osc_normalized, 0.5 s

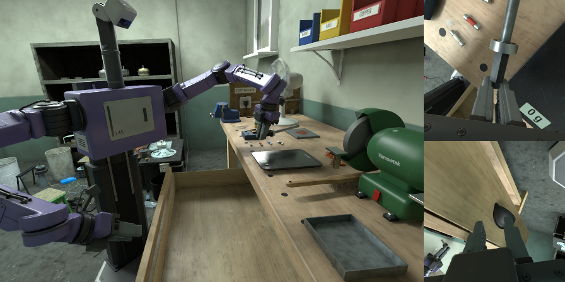R 436 -218 92, 6 79 -61, -76 -36 -54, 30. L 516 344 241, -27 12 -96, 91 -30 -29, 10. Camera 933 -440 501, -63 72 -30, 76 65 -4

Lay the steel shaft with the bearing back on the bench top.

[0.055, -0.047, -0.182, 0.079, -0.088, -0.037, 0.37, 0.143, 0.245, -0.090, -0.273, -0.262, -0.355, 1.00]
